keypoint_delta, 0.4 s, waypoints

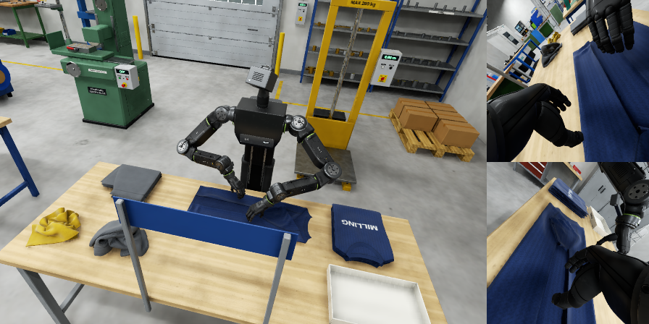R 39 1057 1157, -1 100 0, 85 1 -53, 48, tips 13 9 104, 18 70 105, 4 70 105, -11 71 102, -23 72 92. L 135 1059 989, 0 100 1, 98 0 18, 48, tips 12 -9 104, 18 -70 105, 3 -70 105, -10 -70 102, -24 -72 91. Base. Camera 1155, 4 58 81, 100 -7 0

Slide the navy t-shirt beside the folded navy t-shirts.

R581506511495500477504500523t500500500i500500500m500500500r500500500 L441504470504499472496499526t500501500i500500500m500500500r500500500
